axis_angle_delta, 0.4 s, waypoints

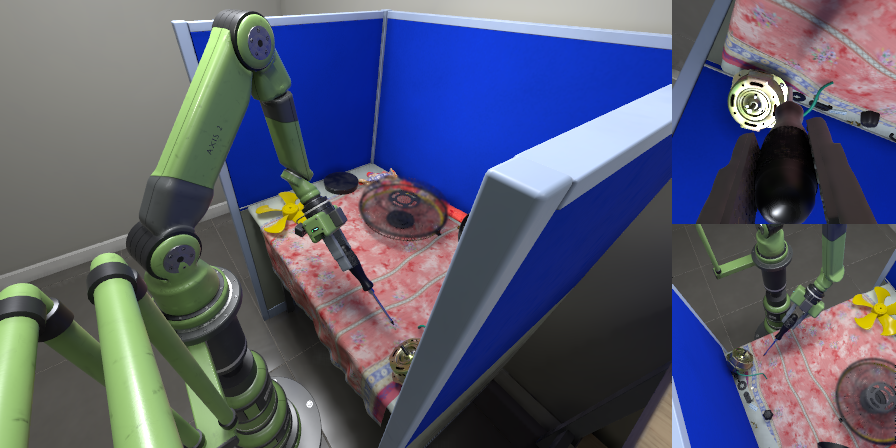R 310 -77 159, 13 -72 -68, 76 51 -40, 31. Camera 47 -410 645, 42 63 -65, 83 -56 0

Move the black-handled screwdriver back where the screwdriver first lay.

position: -1.4 -3.6 0.2; rotation: -0.06 0.61 0.79 17.9; gripper: 0.0
